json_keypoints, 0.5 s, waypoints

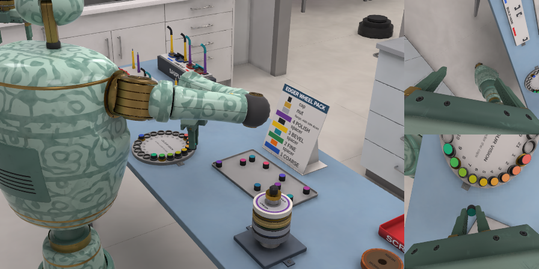R 381 -237 87, 0 0 -100, 99 11 0, 19. L 394 483 337, 0 0 -100, 23 -97 0, 110. Base. Camera -941 -879 911, 80 37 -47, 42 -91 0
{"right": {"points": [381.0, -236.1, 206.6, 361.3, -238.8, 86.7, 400.3, -234.3, 86.6]}, "left": {"points": [394.2, 482.7, 456.5, 409.0, 419.6, 336.4, 379.1, 546.1, 336.6]}, "base": [0.0, 0.0, 0.000]}

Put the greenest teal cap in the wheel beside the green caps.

{"right": {"points": [354.7, -119.0, 195.9, 344.0, -119.9, 76.0, 364.3, -118.5, 75.9]}, "left": {"points": [394.3, 483.2, 456.3, 409.2, 419.9, 336.3, 379.3, 546.4, 336.3]}, "base": [0.0, 0.1, 0.000]}
